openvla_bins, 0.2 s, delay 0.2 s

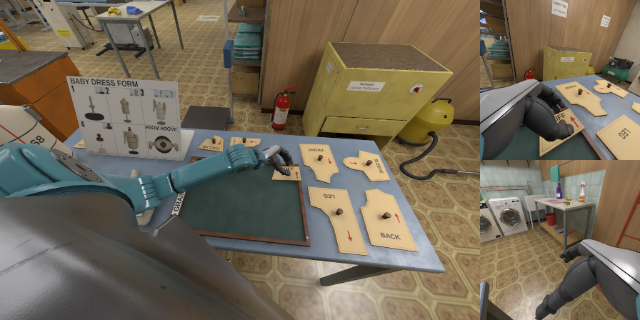R 386 370 313, 53 17 83, 54 68 -49, 96, tips 15 -12 123, 21 106 124, 4 106 125. L 174 26 634, 72 57 39, -26 75 -61, 36, tips 15 -21 124, 22 -73 125, 4 -72 126. Base. Head 38 50. Camera 566, 0 -64 -77

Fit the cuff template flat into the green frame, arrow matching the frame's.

128 128 128 128 128 128 255 128 128 128 128 128 128 128 128 128 128 133 134 128 128 128 55 128 126 128 128 131 128 128 132 127 128 128 128 128 128
